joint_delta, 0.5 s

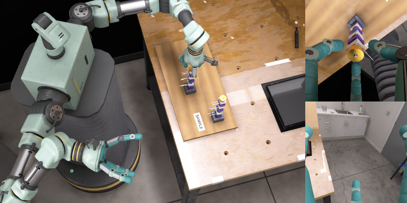R joints 32 95 17 141 -138 75 -31, 420 -372 563, 100 3 -7, 0 -94 -35, 142, tips 0 -82 147, 71 41 147, -71 41 147. L joints 85 33 -69 95 141 -139 -142, 521 179 228, 0 0 -100, 25 -97 0, 47, tips 0 32 147, 27 -16 147, -27 -15 147. Torso joints 429. Camera 583 -677 1749, -12 40 -91, 97 23 -2

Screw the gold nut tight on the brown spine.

R503496499502497504497500 L626528438542614512541505t500502500i502499500m497498501 T501
